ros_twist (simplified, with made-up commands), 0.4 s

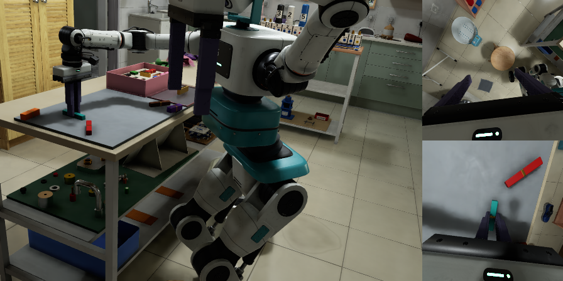R 537 -287 32, 0 0 -100, 76 65 0, 16. L 405 472 324, 0 0 -100, 0 -100 0, 128. Base. Camera 629 1069 508, -39 -84 -38, -92 38 10

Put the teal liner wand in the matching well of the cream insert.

right_twist: {linear: {x: -0.008, y: -0.011, z: 0.103}, angular: {x: 0.00, y: 0.00, z: -0.07}}
right_gripper: {position: 0.012}
left_twist: {linear: {x: 0.000, y: 0.000, z: 0.000}, angular: {x: 0.00, y: 0.00, z: 0.00}}
left_gripper: {position: 0.128}
cmd_vel: {linear: {x: 0.000, y: 0.000}, angular: {z: 0.000}}
